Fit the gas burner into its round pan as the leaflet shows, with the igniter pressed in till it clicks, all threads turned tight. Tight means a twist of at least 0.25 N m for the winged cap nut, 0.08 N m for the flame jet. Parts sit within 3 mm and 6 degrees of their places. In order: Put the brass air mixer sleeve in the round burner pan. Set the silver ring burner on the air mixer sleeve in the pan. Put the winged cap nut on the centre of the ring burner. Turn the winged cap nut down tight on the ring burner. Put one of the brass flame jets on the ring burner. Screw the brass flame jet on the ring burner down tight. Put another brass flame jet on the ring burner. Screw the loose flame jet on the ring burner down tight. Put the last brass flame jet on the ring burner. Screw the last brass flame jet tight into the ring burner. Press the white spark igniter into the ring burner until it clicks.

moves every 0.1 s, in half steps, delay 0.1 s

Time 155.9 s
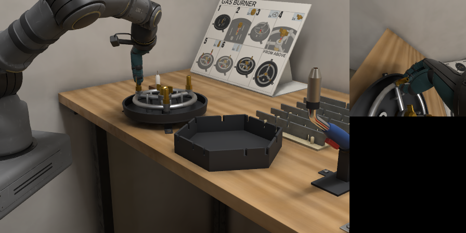C520 R475580549500600500455500589016t512525604i518554606m503553605e461524453

R499504502500372500500t500503501i500495500m500496500
R499502502500372500500t500504501i500494500m500495500
R500500500498378499500t500505500i500493500m500494500e526548614
R500500500498394499500t500507499i500499499m500494499
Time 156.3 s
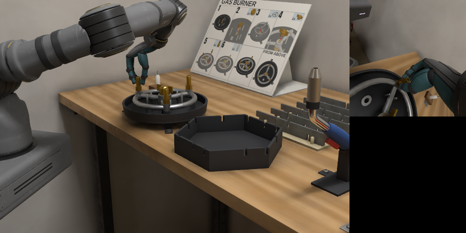C520 R475580550500600501409500542009t513528605i518551606m503549606e469536470

R500500500498416499500t500506500m500494500
R500500500498446499500t500503499i500494498m500499499
R500500500500476500500t500507497i499490497m501498498
R501500498500512500500t500512495i499488497m501497498
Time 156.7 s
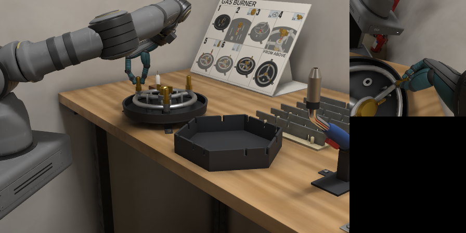C520 R475580550500600500400500505005t513530605i518549606m503547605e469539481

R503500497500548500500
R503500497498584499500
R503500497500610500500t501513495i499489496m500495498e490472394
R503500497500624500500t503515495i499488496m500494497
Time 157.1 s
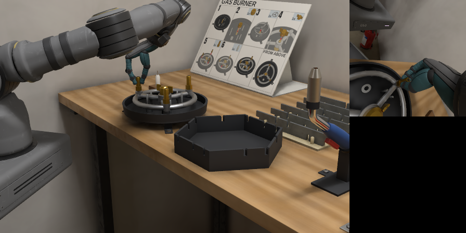C520 R475580550501600500410501543004t511531604i518548606m503548606e469536469

R501498498502628501500t503515494i498487495
R500498497502630501500e444422408
R500500497502630501500
R500500497502630501500
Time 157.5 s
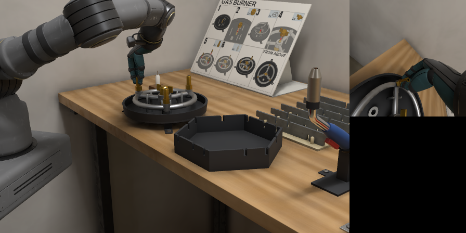C520 R474580549500600499474501596004t512532604i517549606m503547605e460523453

R500500497502630501500
R500500497502628501500
R500502497500624500500
R500502497500610500500
